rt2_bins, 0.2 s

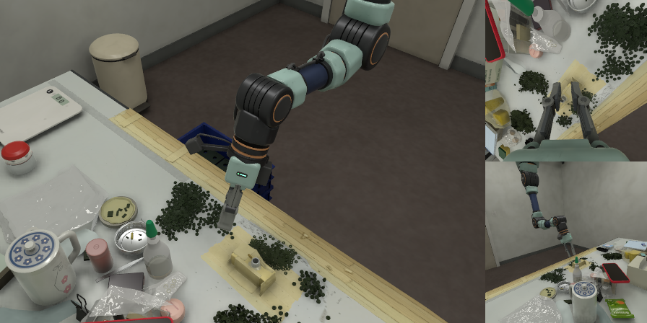R 194 -417 114, 19 -38 -91, -81 46 -36, 18. Base. Camera 647 -597 739, -65 30 -70, 41 91 1

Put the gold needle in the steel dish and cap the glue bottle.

0 142 140 126 126 134 150 206 128 128 128
